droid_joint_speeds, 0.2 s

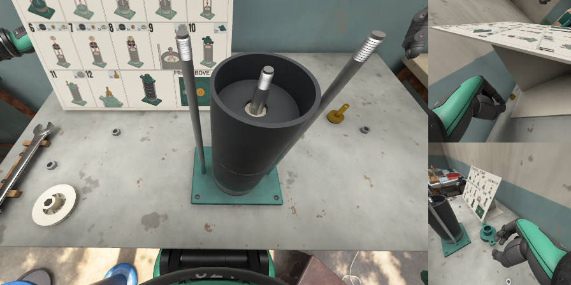R joints 36 67 18 111 117 -98 12, 403 -292 196, -30 45 -84, 82 57 0, 16, tips 16 31 124, 24 62 126, 6 63 125, -10 40 66, -21 39 60. L joints 64 58 -36 57 139 -66 -90, 657 377 43, 46 -48 -75, -35 68 -65, 0, tips 15 -40 124, 17 -51 125, 7 -43 70, -10 -40 62, -21 -39 56. Torso joints 148. Base. Head 0 45. Camera 187 0 327, 50 0 -86, 0 -100 0

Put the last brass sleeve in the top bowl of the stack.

[0.00, 0.00, 0.00, 0.00, 0.00, 0.00, 0.01, 0.83, 0.000, 0.000, 0.000, 0.000, 0.000, 0.000, 0.000, 0.000, 0.000, 0.000, 0.000, 0.000, 0.000, 0.000, 0.000, 0.12, -0.26, 0.03, -0.26, -0.02, -0.04, -0.27, 0.99, 0.000, 0.000, 0.000, 0.000, 0.000, 0.000, -0.001, -0.005, -0.004, 0.000, 0.000, 0.000, 0.000, 0.000, 0.000, 0.000, 0.000, 0.000, 0.00, 0.00, 0.00]
